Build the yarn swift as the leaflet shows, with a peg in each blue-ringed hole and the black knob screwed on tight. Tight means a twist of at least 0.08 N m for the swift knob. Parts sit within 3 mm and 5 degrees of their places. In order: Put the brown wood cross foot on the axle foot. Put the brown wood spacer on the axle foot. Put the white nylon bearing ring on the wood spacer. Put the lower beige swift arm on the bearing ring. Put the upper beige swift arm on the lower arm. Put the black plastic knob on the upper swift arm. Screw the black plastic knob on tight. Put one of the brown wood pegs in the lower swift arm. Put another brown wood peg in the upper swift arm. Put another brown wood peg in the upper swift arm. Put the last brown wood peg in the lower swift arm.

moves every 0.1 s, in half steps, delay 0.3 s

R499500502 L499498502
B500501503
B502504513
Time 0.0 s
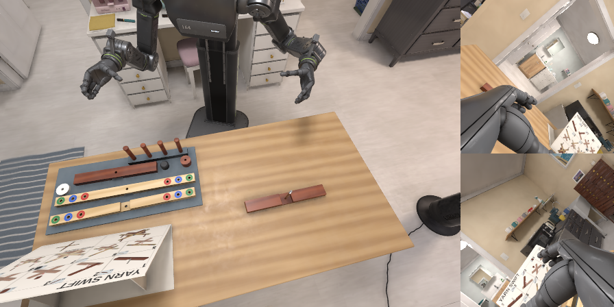C561 R409614372553492415415499447080t513490603i518589604m503590605r489590602l476588586e403670476 L552625384413497451452481586080t513510603i518411604m503411605r489410602l476412586e568656493

B504507526
B505510538
B506514548
B507517558
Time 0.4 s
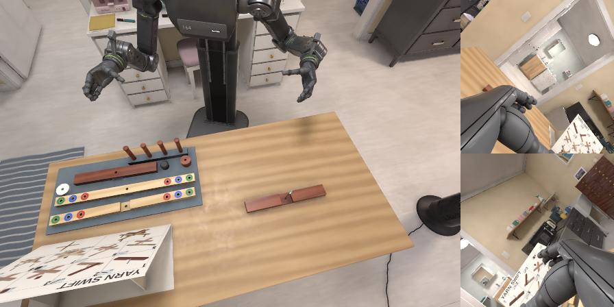C561 R412614370555492417416499445080t513490603i518589604m503590605r489590602l476588586e404670474 L556625386414497448450481584080t513510603i518411604m503411605r489410602l476412586e569656494

B508519567
B508521573
B509522576
B509522577
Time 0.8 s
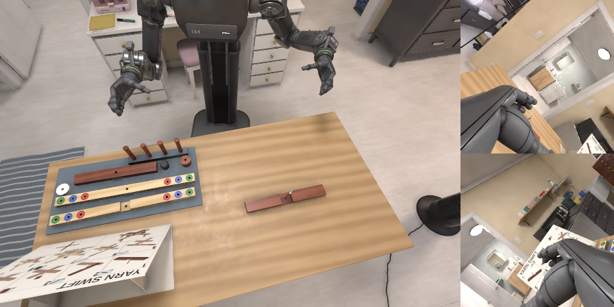C561 R437614357567492426426499433080t513490603i518589604m503590605r489590602l476588586e412670460 L577625394423497436438481576080t513510603i518411604m503411605r489410602l476412586e572656502

B509522576
B508521573
B508519568
B507517561
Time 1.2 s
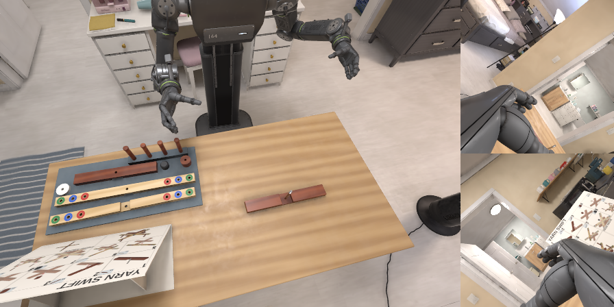C561 R477614345582492443443499418080t513490603i518589604m503590605r489590602l476588586e428670440 L605625413440497420422481559080t513510603i518411604m503411605r489410602l476412586e576656517

B506515552
B505512541
B504508529
L496498501 B502504516
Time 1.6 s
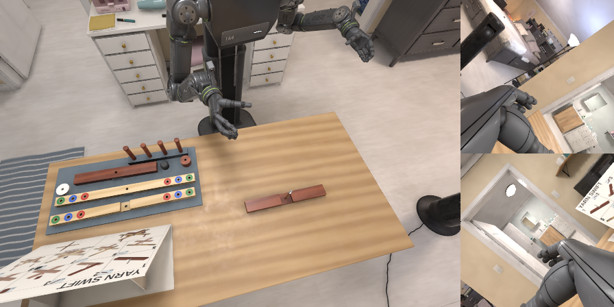C561 R513614342591492460460499408080t513490603i518589604m503590605r489590602l476588586e447670425 L625625434457497410412481543080t513510603i518411604m503411605r489410602l476412586e576656531

hold
hold
hold
hold
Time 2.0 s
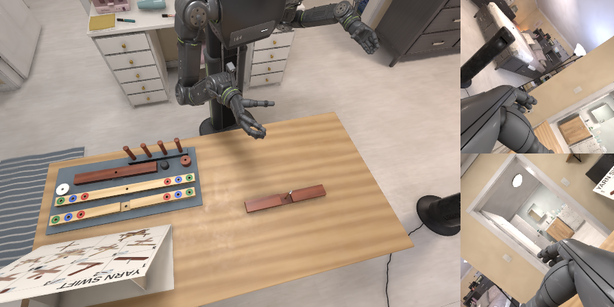C561 R527614343594492467467499406080t513490603i518589604m503590605r489590602l476588586e457670420 L631625443464497407409481536080t513510603i518411604m503411605r489410602l476412586e575656537

hold
hold
Li499500500m500510501r500506501l500501500
Li497500500m500537490r500528499l501515506
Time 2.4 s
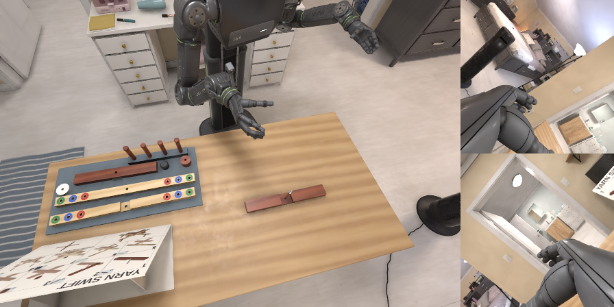C561 R526614343594492467467499406080t513490603i518589604m503590605r489590602l476588586e457670420 L631625443463497407409481536080t513510603i518411604m503411605r489410602l476412586e575656537

Li496500500m501549469r501552479l504541500
Li496500500m502537462r502547457l506552479
Lm501516471r500526460l504536462
Lm501504488l501514466
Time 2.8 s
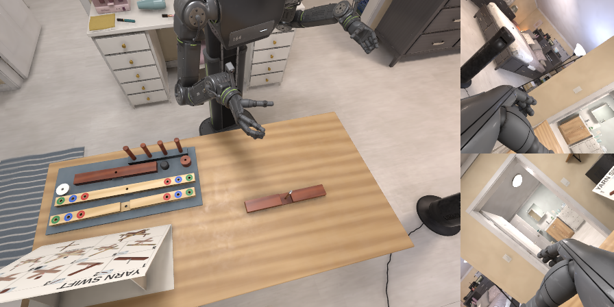C561 R526614343594492467467499406080t513490603i518589604m503590605r489590602l476588586e457670420 L631625443463497407409481537074t513510603i516411604m503437601r490429603l477422590e575656537

Lm500502494l500500482
Lm500500496r501500498l500500494
Lm500500497r501499496l501500498
Rr500495501l500499500
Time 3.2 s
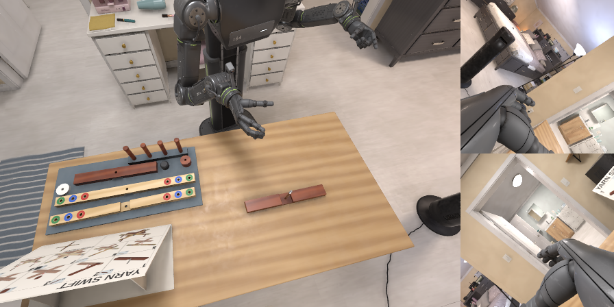C561 R526614343594492467467499406080t513490603i518589604m503590605r489590602l476588586e457670420 L631625443463497407409481537060t513510603i513411604m505463566r491467560l482468554e575656537

Ri501500500m501500500r500472498l501485506
Ri502500500m502500500r501448478l504459500
Rr502454460l506448479
Rr501475459l504464462
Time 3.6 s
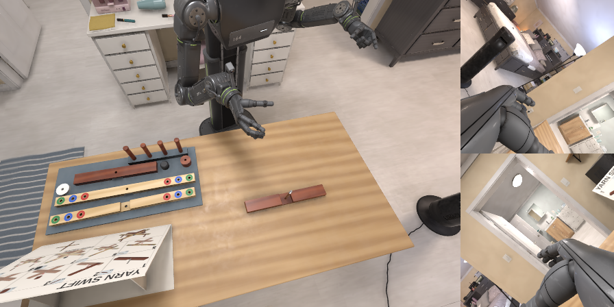C561 R526614343594492467467499406080t513490603i518589604m503590605r489586603l477586586e457670420 L631625443463497407409481537061t513511603i513411604m505463562r492466556l482467550e575656537

Rr501494477l501486466
Rl500500482
Rr500500496l501500494
R490502498501498503500t500505501i500492501m500495500l501500498
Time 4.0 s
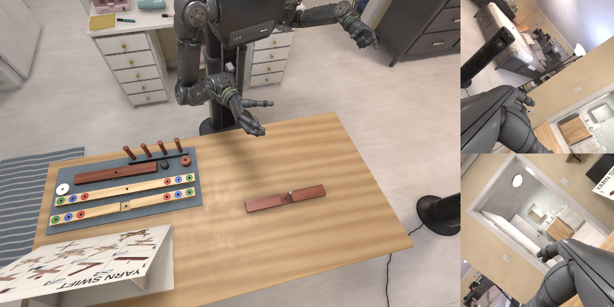C561 R526614343594492467467499406080t513490603i520589604m505590605r491534566l482533568e457670420 L631625443463497407409481537061t513511603i513411604m505463562r492466556l482467550e575656537

R475508493503496510500t500510501i500487501m500489500
R449518482505494517500t500512501i500486501m500488500r500500499
R417532470508490524500t500512500i500496500m500488500
R385544460510488531500t500505500i500496500m500495500
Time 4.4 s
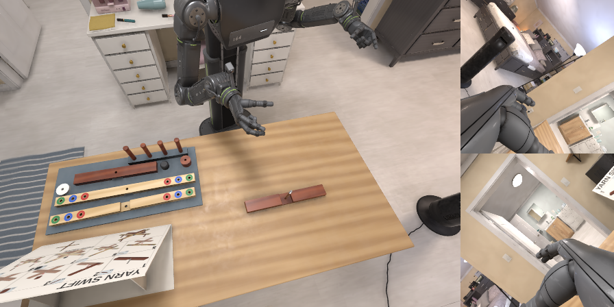C561 R526614343594493467467499405080t513492604i520584605m505587605r492534556l482533550e456670420 L631625443463497407409481537061t513511603i513411604m505463562r492466556l482467550e575656537

R363552454512486538500t500501500i500501500m500499500
R349554453511484540500t500508500i500495500m500497500r500500499l500500499e299350508
R344554456510484542500t500502500i500499500m500498500l500501500e316322514
R343552458508484541500t500505500i500498500m500497500e346310519
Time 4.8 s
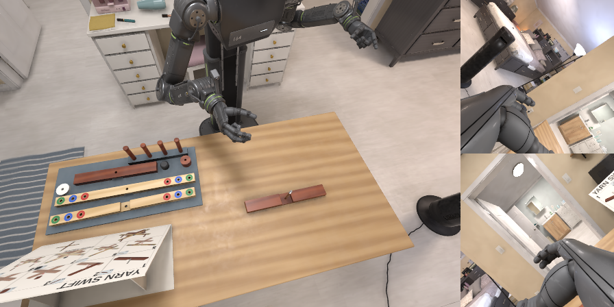C561 R516619339596504472472499404058t513504604i520575606m505574605r492534556l482533550e439664417 L631625443463497407409481537061t513511603i513411604m505463562r492466556l482467550e575656537

R347552459508484541500t500498500i500501500m501500500e387328518
R349552460508484543500m500501500e432380516
R348554462506484543500m500501500l500499500e467438514
R344554467503484544500
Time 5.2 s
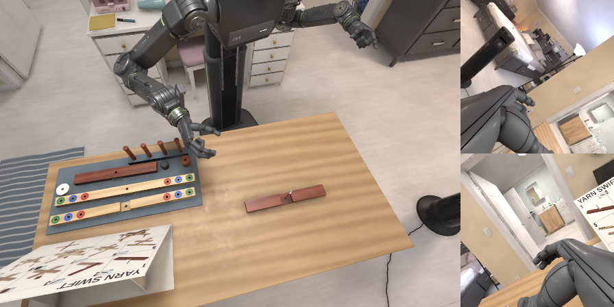C561 R488631332594530482481500402051t513508605i520572606m505572605r492534555l482533550e409639420 L630625443463497407409481537061t513511603i513411604m505463562r492466556l482467550e575656537

R343558470503484544500
R341560474503482544500
R342562479503482544500
R342564483503482544500
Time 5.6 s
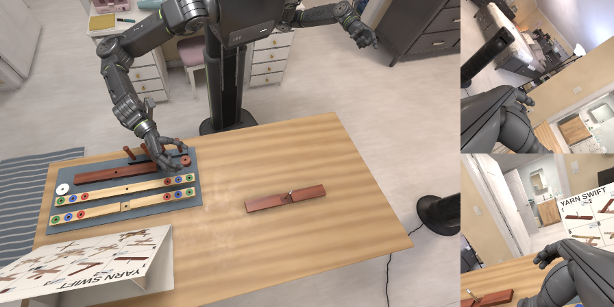C561 R464640325585552491490499401054t513506605i520573606m505573605r492534555l482533550e401624422 L631625443463497407409481537061t513511603i513411604m505463562r492466556l482467550e575656537

R342566489501484545500e501484475
R341566498501484545500e501480475
R340566508499484544500e500480477
R342566519499484544500
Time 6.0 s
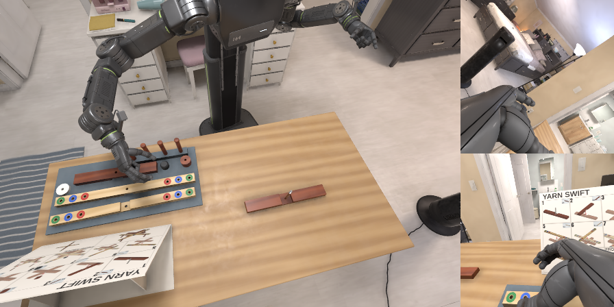C561 R438650322571570499499499400054t513506605i520573606m505573605r492534555l482532550e401624420 L630625443463497407409481537061t513511603i513411604m505463562r492466556l482467550e575656537

R342566530499484544500
R350566537497484544500
R363568544498484542500
R387566542497486537500
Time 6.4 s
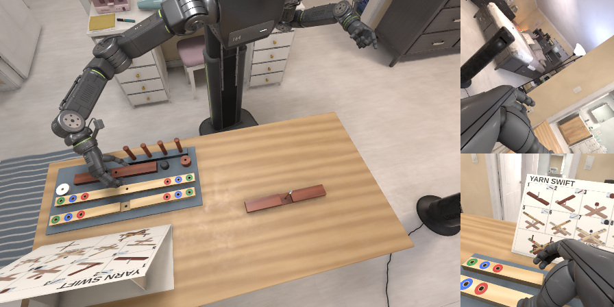C561 R415659322556583503507499400054t513506605i520573606m505573605r492534555l482532550e401621416 L630625443463497407409481537061t513511603i513411604m505463562r492466556l482467550e575656537

R417564536498490529500
R448552526499492521500
R475536516
R490518509502498507500
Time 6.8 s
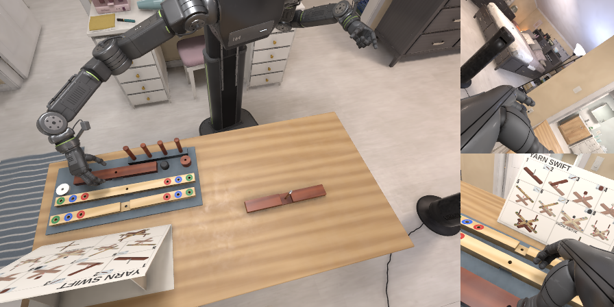C561 R391670328534594504516499401054t513506605i520573606m505573605r492534555l482532550e402621414 L630625443463497407409481537061t513511603i513411604m505463562r492466556l482467550e575656537

hold
hold
hold
hold
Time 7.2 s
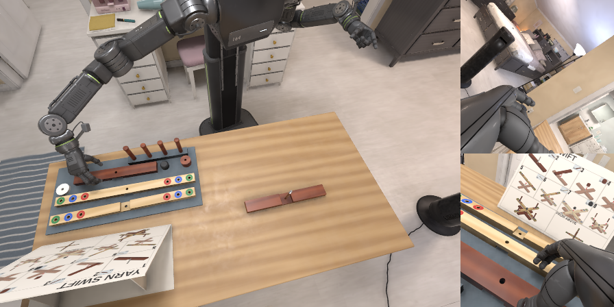C561 R385676330528596505519500402054t513506605i520573606m505573605r492534555l482532550e403622413 L630625443463497407409481537061t513511603i513411604m505463562r492466556l482467550e575656537

hold
hold
R504498501
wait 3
R503512510
R503526514500502500500
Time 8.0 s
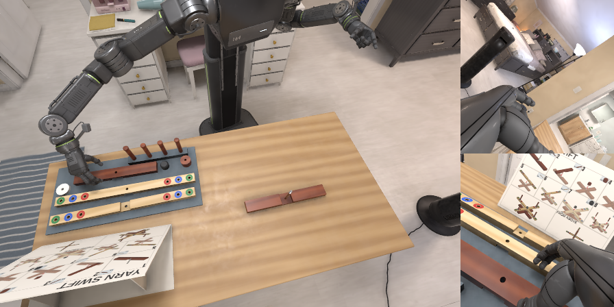C561 R386676330527596505519500402054t513506605i520573606m505573605r492534555l482532550e403623413 L630625443463497407409481537061t513511603i513411604m505463562r492466556l482467550e575656537

R503538514
R502544511t500502500i500499500m500497500
R502542507t500508500i500493500m500492500
R501536503t500512500i500489500m500488500
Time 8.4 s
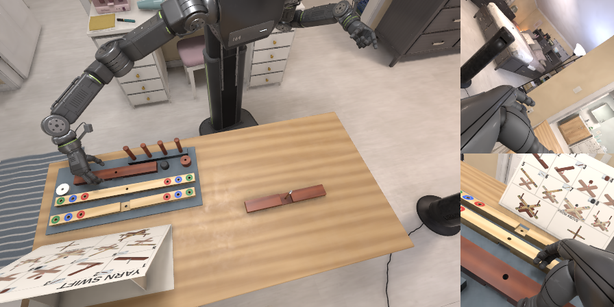C561 R386678331527596505519500402054t513506605i520573606m505573605r492534555l482532550e403623414 L630625443463497407409481537061t513511603i513411604m505463562r492466556l482467550e575656537

R502524501t500511500i500489500m500488500
Rt500510500i500489500
Rt500505499i500498499m500498499
R501502503501500498500t501517496i499494498m500493497r500501498l500501498
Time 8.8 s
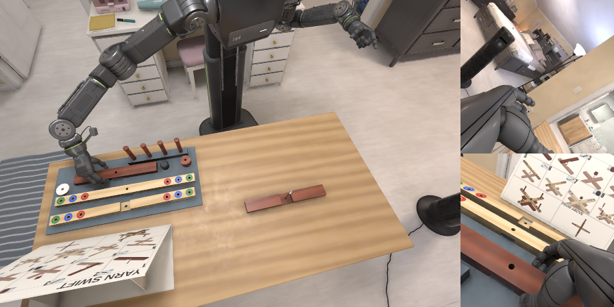C561 R386685332527596505518500402037t513514605i520565606m505564606r492534555l482532550e404627414 L630625443463497407409481537061t513511603i513411604m505463562r492466556l482467550e575656537

R499496502502500490500t502528491i499488496m499488495r500500497l501500498
R497486501503500480500t502529491i499487497m499486495l501500498
R497466501502500482500t503530491i499484497m499484495r500500498l501500498
R500446500502500488500r500500498e489470494
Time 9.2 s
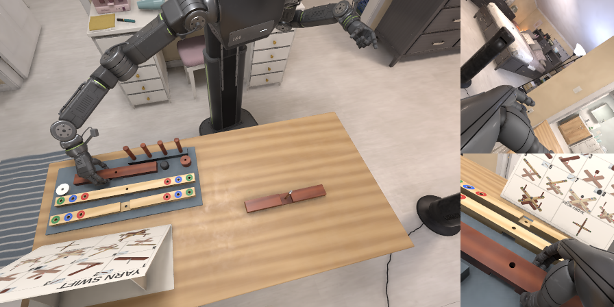C561 R386686332528596505518500402035t513515605i520563605m506563605r492534554l482533549e405627413 L630625443463497407409481537061t513511603i513411604m505463562r492466556l482467550e575656537

R502434501t503529490r500500498l500500498
R503434503t503530490i498485496r500500498l500500498
R504450501
Rr500500498l500501498
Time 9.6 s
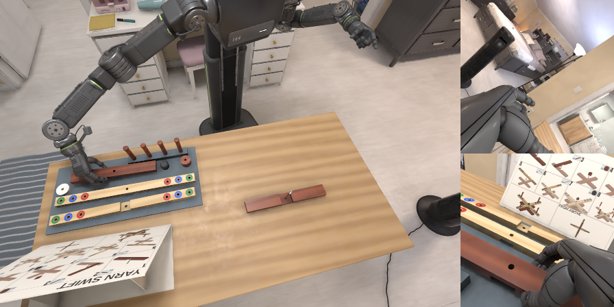C561 R386681332536593507518500402034t513516605i520562606m505562605r492534551l483533547e406626410 L630625442463497407409481537061t513511603i513411604m505463562r492466556l482467550e575656537

hold
hold
R501496503r500501499l500501499
hold
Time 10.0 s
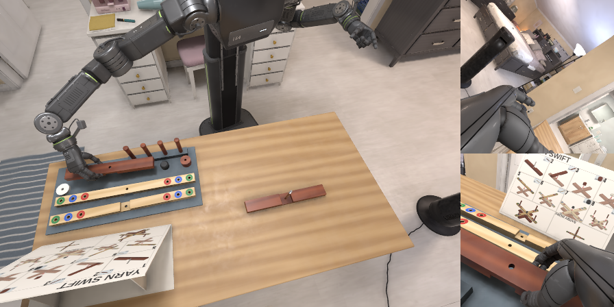C561 R386674332536593507518500402034t513516605i519562605m505562605r492534549l482534544e403622412 L630625443463497407409481537061t513511603i513411604m505463562r492466556l482467550e575656537

R504494501
R510478497
R520458486r500501499
R548444462501498498500
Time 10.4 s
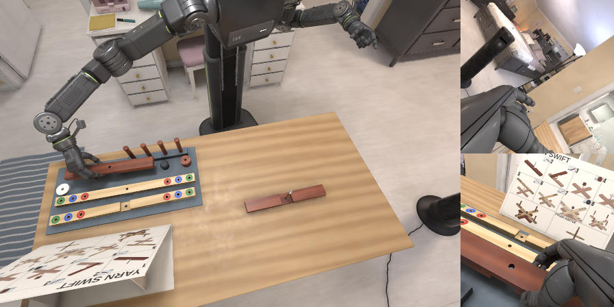C561 R386674332536593507518500402034t513516605i519562605m505562605r492534548l482535543e403621412 L630625443463497407409481536061t513511603i513411604m505463562r492466556l482467550e575656537

R579442440501494498500
R611450417499492497500e510466455
R632462406499492497500
R645474406
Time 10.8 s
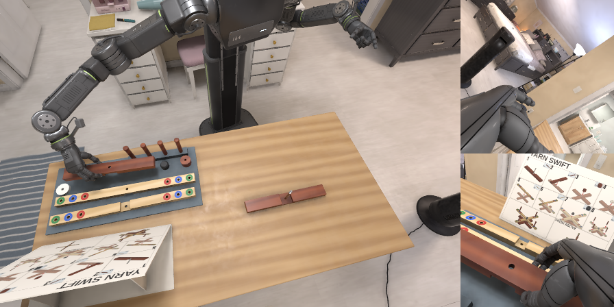C561 R390668329536593507518500402034t513516605i519562605m505562605r492535547l482535543e402620413 L630625443463497407409481537061t513511603i513411604m505463562r492466556l482467550e575656537

R652480411500502500500
R658484421498510499500
R666484431498520499500
R672486441496528499500
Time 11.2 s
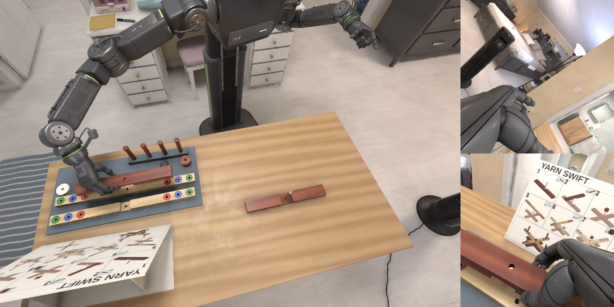C561 R410663314537592509523501403034t513516605i519562605m505562605r492535547l482535543e405615405 L630625442463497407409481536061t513511603i513411604m505463562r492466556l482467550e575656537

R677488452497536497500
R682488462497542497500
R686490470497548497500
R686488474496552499500
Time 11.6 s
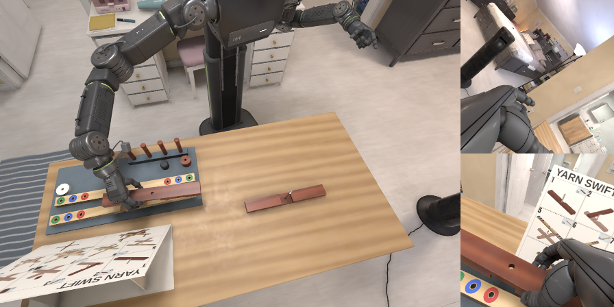C561 R432662304537593507514502401034t513516605i519562605m505562605r492535547l482535543e409616398 L630625442463497407409481536061t513511603i513411604m505463562r492466556l482467550e575656537

R687488477494554498500
R686486480494558498500
R684484486494558498500
R670484494496556499500
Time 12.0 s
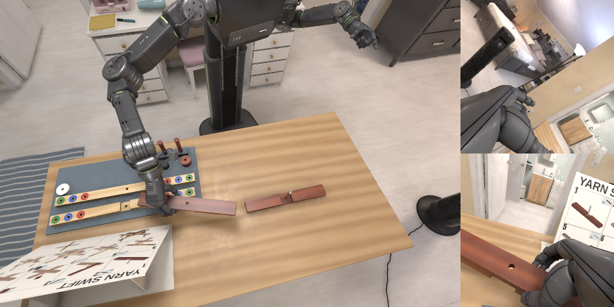C561 R464661298537593497487502401034t513516605i519562605m505562605r492535547l482535543e416622392 L630625442463497407409481536061t513511603i513411604m505463562r492466556l482467550e575656537

R654484503496552499500
R643484512496548499500e610490444
R625486518496542499500e573422433
R606490524498538499500e554372428
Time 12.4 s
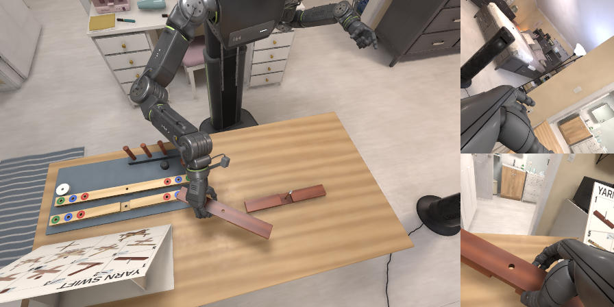C561 R491660295535592485458501409034t513516605i519562605m505562605r492535547l482535543e435632382 L631625442463497407409481536061t513511603i513411604m505463562r492466556l482467550e575656537

R585492524498536499500e557348431
R577494528500538500500e578346443
R584492537502544501500e614340456
R597488548502550501500e656346474 Le503500499
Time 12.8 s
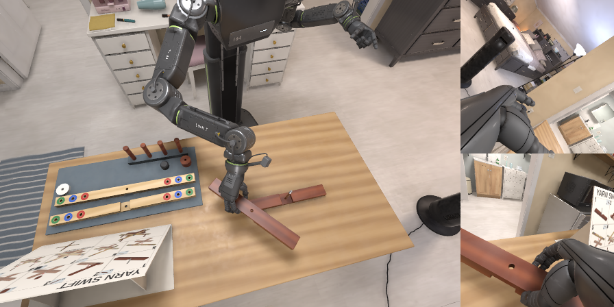C561 R512659297531592476439500421034t513516605i519562605m505562605r492535547l482535543e450626372 L631625443464497407409481536061t513511603i513411604m505463562r492466556l482467550e575656537

R608488561499556502500e692356500
R617486570499562504500e719384531
R618490575497564503500e724420558
R611498576497560501500e713460575
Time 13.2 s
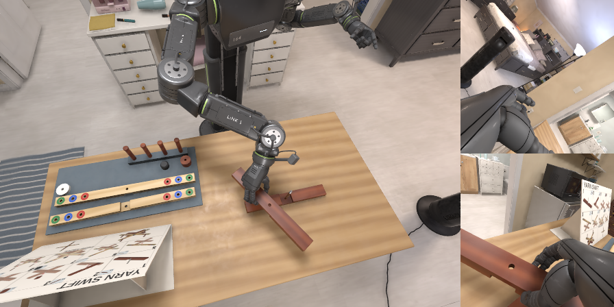C561 R528659304526592471422502437034t513516605i519562605m505562605r492535547l482535543e466602364 L631625443464497407409481536061t513511603i513411604m505463562r492466556l482467550e575656537

R591512565497550501500e674498578
R567524550498536499500e629522566
R540524531
R519516518499510497500
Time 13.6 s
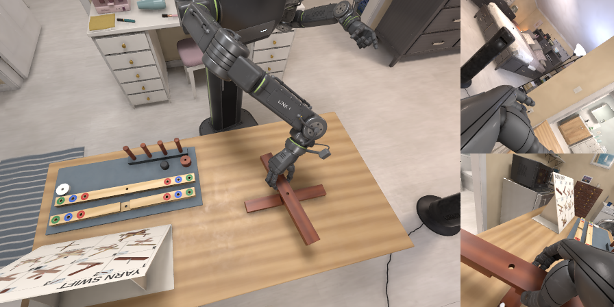C561 R545659314513592463406500466034t513516605i519562605m505562605r492535547l482535543e499587370 L631625443463497407409481536061t513511603i513411604m505463562r492466556l482467550e575656537

hold
R501500504500502500500
hold
R499498502
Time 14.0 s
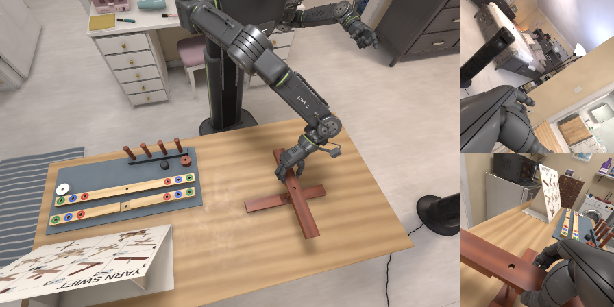C561 R552662319509592461402500478034t513516605i519562605m505562605r492535547l482535543e514589378 L631625443463497407409481536061t513511603i513411604m505463562r492466556l482467550e574656537

hold
hold
hold
R495502502
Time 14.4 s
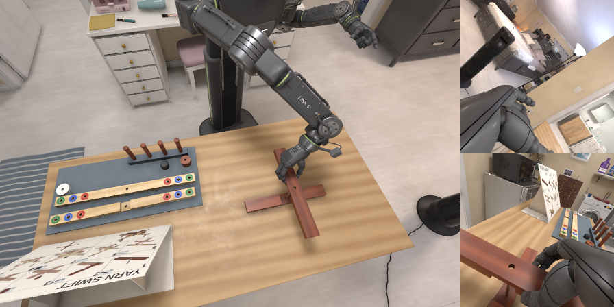C561 R552662319508592461402500478034t513516605i519562605m505562605r492535547l482535543e515590379 L631625443463497407409481536061t513511603i513411604m505463562r492466556l482467550e574656537

R493506502
R491510501
R489512500499500497500
R491512501
R493512502
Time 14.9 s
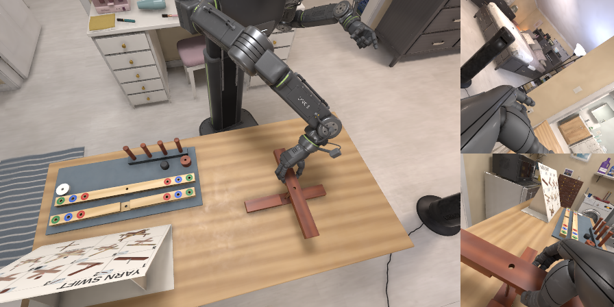C561 R552663319508592461402500478034t513516605i519562605m505562605r492535547l482535543e515590378 L631625443463497407409481537061t513511603i513411604m505463562r492466556l482467550e574656537

R497512501e495518496
R497514501
R497514501
R496512501
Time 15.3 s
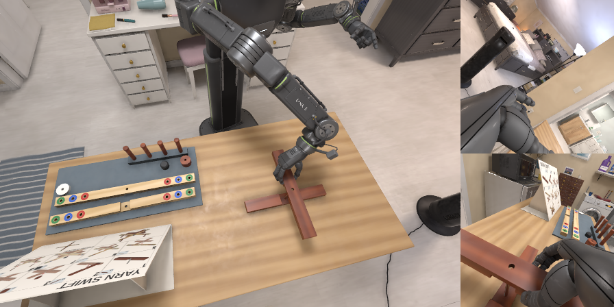C561 R551665319509592461402500478034t513516605i519562605m505562605r492535547l482535543e514591378 L631625443463497407409481537061t513511603i513411604m505463562r492466556l482467550e574656537

R497514501
R497512501
R497508501
hold
